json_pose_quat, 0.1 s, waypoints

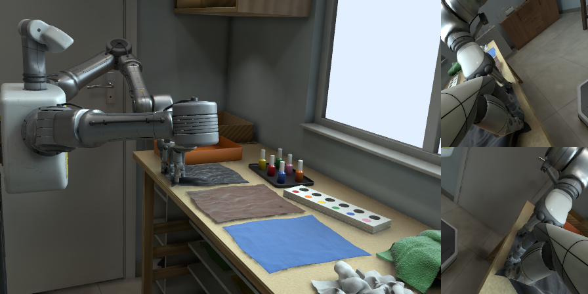R 468 -76 24, 0 0 -100, -1 100 0, 0, tips 17 40 135, 25 54 136, 7 54 137, -12 52 131. L 467 32 24, 0 -1 -100, -1 100 -1, 0, tips 17 -42 135, 26 -55 136, 6 -54 137, -11 -51 132. Base. Camera -11 -1473 517, 40 88 -25, 91 -40 5
{"right": {"position": [0.468, -0.076, 0.024], "rotation": [0.001, 0.007, -1.000, -0.001], "gripper": 0.000, "thumb": [0.017, 0.040, 0.135], "index": [0.025, 0.054, 0.136], "middle": [0.007, 0.054, 0.137], "ring": [-0.012, 0.052, 0.131]}, "left": {"position": [0.467, 0.032, 0.024], "rotation": [0.001, 0.006, -1.000, 0.003], "gripper": 0.000, "thumb": [0.017, -0.042, 0.135], "index": [0.026, -0.055, 0.136], "middle": [0.006, -0.054, 0.137], "ring": [-0.011, -0.051, 0.132]}, "base": [0.000, 0.000, 0.000]}

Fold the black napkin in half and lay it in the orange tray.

{"right": {"position": [0.469, -0.076, 0.021], "thumb": [0.019, 0.059, 0.129], "index": [0.023, 0.045, 0.132], "middle": [0.006, 0.047, 0.133]}, "left": {"position": [0.467, 0.032, 0.021], "thumb": [0.019, -0.060, 0.128], "index": [0.023, -0.046, 0.132], "middle": [0.006, -0.047, 0.133], "ring": [-0.011, -0.052, 0.132]}, "base": [0.000, 0.000, -0.001]}
